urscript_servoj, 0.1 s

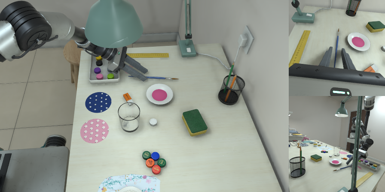R joints -32 67 25 78 78 -56 126, 623 391 22, 76 -14 -63, -18 -98 0, 36. Torso joints 144. Camera 561 -365 824, 5 62 -78, 100 -8 0
servoj([-0.5569, 1.1759, 0.4326, 1.3571, 1.3659, -0.9741, 2.2040])
rq_move(184)
set_torso([0.144])

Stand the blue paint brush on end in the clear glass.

servoj([-0.5587, 1.1896, 0.4293, 1.3498, 1.3584, -0.9686, 2.2105])
